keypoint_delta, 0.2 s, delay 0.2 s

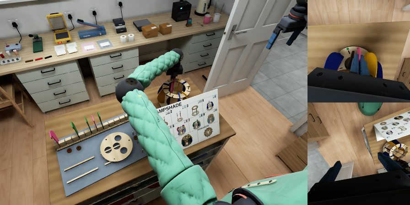R 602 434 745, 0 100 0, -95 0 -31, 110. L 160 850 933, 0 100 0, 99 0 15, 3. Base. Camera 970, 2 76 65, 100 -3 0

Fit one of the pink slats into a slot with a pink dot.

R500500500 L500501499515499503485499499 B500500500
